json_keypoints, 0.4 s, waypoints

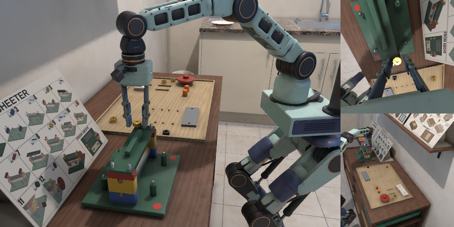R 631 227 144, 1 0 -100, 96 -27 1, 37. Base. Camera 607 1027 548, -9 -90 -44, -99 10 -1
{"arm": {"points": [630.6, 227.3, 264.1, 603.8, 234.6, 143.9, 658.7, 219.3, 144.3]}, "base": [0.0, 0.0, 0.000]}

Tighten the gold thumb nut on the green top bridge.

{"arm": {"points": [630.3, 226.6, 264.1, 607.8, 210.6, 143.9, 654.6, 243.2, 144.3]}, "base": [0.1, 0.2, 0.000]}
